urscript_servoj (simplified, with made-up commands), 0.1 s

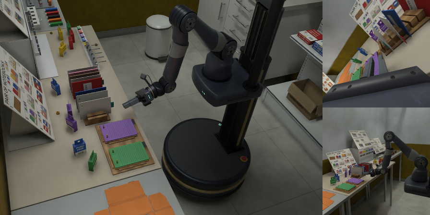R joints -14 57 110 8 -62 31, 601 106 76, 96 11 -26, -4 -85 -52, 14. Torso joints 507. Base. Camera 961 1247 1182, -31 -66 -68, -93 37 7
servoj([-0.2429, 0.9872, 1.9193, 0.1403, -1.0777, 0.5334])
rq_move(221)
set_torso([0.507])
set_base([0.000, 0.000, 0.0000])

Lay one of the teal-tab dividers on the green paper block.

servoj([-0.2245, 0.9827, 1.9033, 0.1586, -1.0575, 0.3609])
set_base([0.000, 0.000, -0.0003])
